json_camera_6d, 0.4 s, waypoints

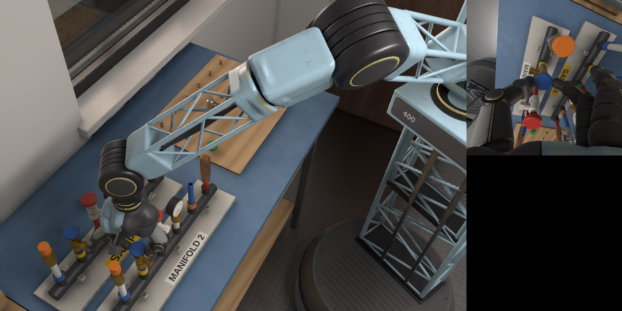R -218 203 1093, -6 65 76, -97 -22 11, 30, tips 0 -29 175, 30 95 176, 0 24 177, -30 95 176. Base. Camera 1154, 2 -66 -75
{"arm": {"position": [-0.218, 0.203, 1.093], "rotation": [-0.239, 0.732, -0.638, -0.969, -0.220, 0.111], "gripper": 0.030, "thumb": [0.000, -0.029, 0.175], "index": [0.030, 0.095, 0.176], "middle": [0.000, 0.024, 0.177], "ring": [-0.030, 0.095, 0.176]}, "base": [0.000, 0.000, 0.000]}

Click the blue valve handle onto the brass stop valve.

{"arm": {"position": [-0.218, 0.212, 1.104], "rotation": [-0.224, 0.735, -0.640, -0.973, -0.208, 0.101], "gripper": 0.016, "thumb": [0.000, -0.001, 0.163], "index": [0.030, 0.095, 0.176], "middle": [0.000, -0.018, 0.155], "ring": [-0.030, 0.095, 0.176]}, "base": [0.000, 0.000, -0.001]}
